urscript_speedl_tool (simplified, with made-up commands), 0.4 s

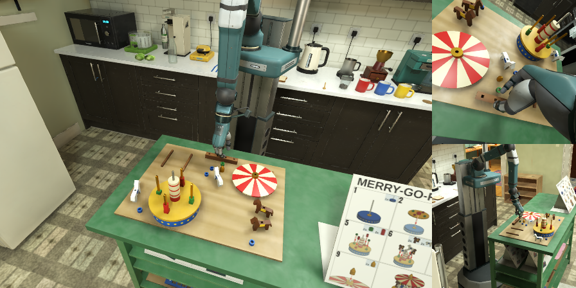R 69 575 714, 29 92 25, -51 37 -77, 12, tips 15 28 124, 15 66 125, 7 43 74. Base. Camera 1543, 3 60 80, 100 -5 0

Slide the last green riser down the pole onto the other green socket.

speedl(in_tool([-0.002, 0.032, 0.057, 0.00, 0.00, 0.00]), a=5)
rq_move(217)
set_thumb([0.000, 0.000, 0.000])
set_index([0.000, 0.000, 0.000])
set_middle([0.000, 0.000, 0.000])
set_base([0.000, 0.000, 0.000])
